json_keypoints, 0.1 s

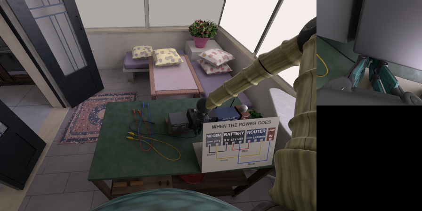R 618 -381 65, 0 -1 -100, -6 -100 1, 11. Base. Head -12 45. Camera 128 -17 850, 69 -15 -71, -21 -98 0
{"arm": {"points": [618.0, -379.9, 184.7, 618.5, -365.3, 64.6, 616.7, -396.2, 64.9]}, "base": [0.0, 0.0, 0.000], "head": [-0.211, 0.786]}

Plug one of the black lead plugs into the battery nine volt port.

{"arm": {"points": [621.6, -380.3, 183.0, 622.8, -371.1, 63.0, 621.7, -391.2, 63.1]}, "base": [0.1, 0.0, 0.001]}
